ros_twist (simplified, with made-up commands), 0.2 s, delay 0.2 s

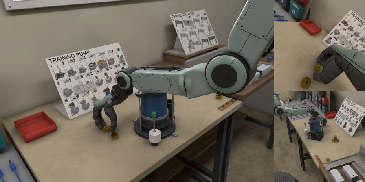R 639 209 19, 0 0 -100, 95 31 0, 40, tips 19 26 149, 30 86 150, 8 86 150, -13 48 80. Base. Camera -97 508 516, 78 -48 -40, -54 -84 -6

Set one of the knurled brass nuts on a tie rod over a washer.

twist: {linear: {x: 0.000, y: 0.000, z: 0.000}, angular: {x: 0.00, y: 0.00, z: 0.00}}
gripper: {position: 0.028}
thumb: {thumb_x: 0.001, thumb_y: 0.005, thumb_z: 0.000}
index: {index_x: 0.000, index_y: -0.011, index_z: 0.000}
middle: {middle_x: 0.000, middle_y: -0.011, middle_z: 0.000}
ring: {ring_x: 0.000, ring_y: 0.000, ring_z: 0.000}
cmd_vel: {linear: {x: 0.000, y: 0.000}, angular: {z: 0.00}}
